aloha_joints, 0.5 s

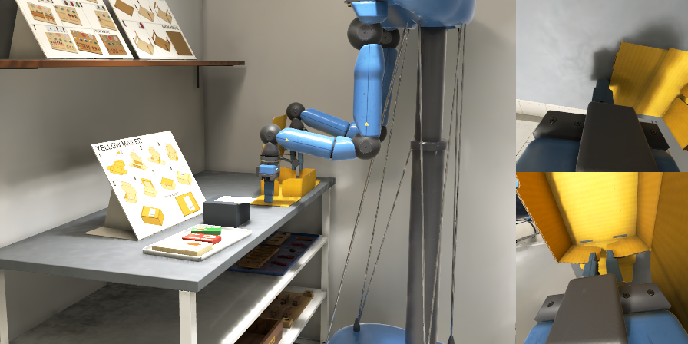R joints -12 -1 112 0 -112 -80, 403 -146 76, -3 0 -100, 100 4 -3, 18. L joints 10 -8 110 0 -100 -7, 388 267 29, 3 0 -100, 4 -100 0, 0. Torso joints 782. Base. Camera -305 2378 492, 32 -93 -16, -94 -33 0
[0.169, -0.134, 1.915, 0.008, -1.750, -0.127, 0.00, -0.209, -0.021, 1.949, 0.003, -1.963, -1.401, 0.19, 0.782, 0.000, 0.000, 0.000]

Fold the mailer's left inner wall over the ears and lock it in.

[0.165, -0.121, 1.869, 0.006, -1.716, -0.127, 0.00, -0.207, -0.024, 1.929, 0.009, -1.946, -1.401, 0.21, 0.781, 0.000, 0.000, 0.000]
